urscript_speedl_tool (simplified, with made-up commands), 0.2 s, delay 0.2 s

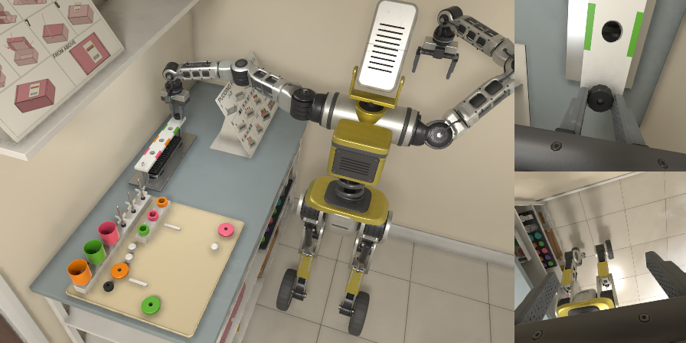R 654 835 1391, 0 100 0, 94 0 -34, 110. L -317 1124 1493, 0 100 0, -93 0 37, 31. Base. Camera 1250, 1 70 72, 100 -2 0

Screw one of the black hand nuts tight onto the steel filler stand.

right: speedl(in_tool([0.000, 0.000, 0.000, 0.00, 0.00, 0.00]), a=5)
right: rq_move(0)
left: speedl(in_tool([0.000, 0.000, 0.000, 0.00, 0.01, 2.07]), a=5)
left: rq_move(255)
set_base([0.000, 0.000, 0.00])
